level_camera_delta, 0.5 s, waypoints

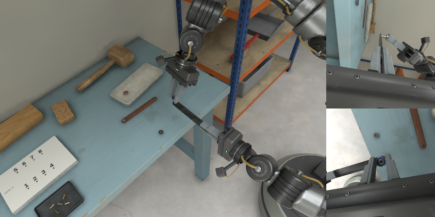R -30 619 577, -32 92 -23, -56 1 83, 21. L 60 657 468, -68 1 73, -1 -100 0, 4. Camera 751, -9 76 64, 99 11 0

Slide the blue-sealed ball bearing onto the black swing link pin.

R499504500500500500496 L500500500500500500496
